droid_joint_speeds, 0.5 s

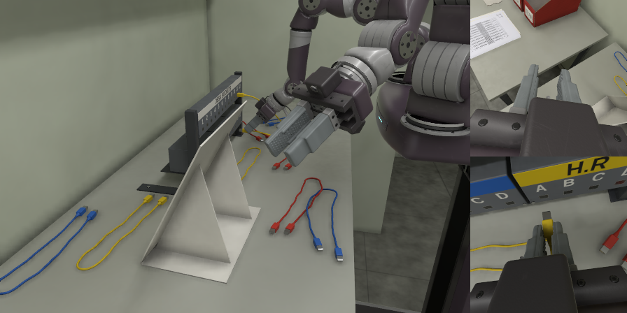R joints 14 55 16 104 -16 -39 2, 552 -274 90, 68 0 -73, 0 -100 0, 14. L joints 55 -1 20 134 -9 -31 4, 320 526 364, 55 64 -53, 76 -65 -1, 29. Torso joints 789. Base. Camera 263 987 563, 24 -88 -41, -97 -26 -1

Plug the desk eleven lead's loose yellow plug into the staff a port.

[-0.02, 0.05, -0.02, -0.09, 0.01, 0.01, 0.01, 1.00, 0.00, 0.00, 0.00, 0.00, 0.00, 0.00, 0.00, 0.69, 0.000, 0.000, 0.000, 0.000]
